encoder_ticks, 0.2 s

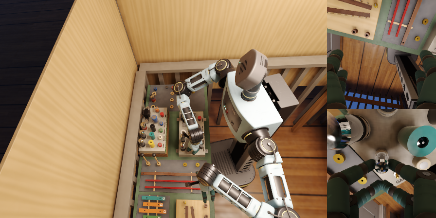R joints 61 12 -91 107 -120 92 56, 313 41 911, 1 0 -100, -79 -62 -1, 13, tips 19 -14 129, 19 15 130, -19 5 127, -19 -4 127. L joints 103 85 -88 133 -79 100 -41, 339 301 1119, 0 0 -100, 0 -100 0, 112, tips 19 66 131, 19 -66 131, -19 -66 131, -19 66 131. Torso joints 783. Base. Camera 447 482 2176, 0 -53 -85, -97 19 -12
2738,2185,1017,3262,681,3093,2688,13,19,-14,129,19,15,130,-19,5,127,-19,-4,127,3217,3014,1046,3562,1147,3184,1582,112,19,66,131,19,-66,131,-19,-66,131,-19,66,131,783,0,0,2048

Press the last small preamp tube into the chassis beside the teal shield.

2727,2188,1008,3246,674,3073,2676,0,19,17,110,19,-30,94,-19,-30,95,-19,31,95,3216,3010,1045,3556,1147,3185,1581,112,19,66,131,19,-66,131,-19,-66,131,-19,66,131,782,0,0,2048
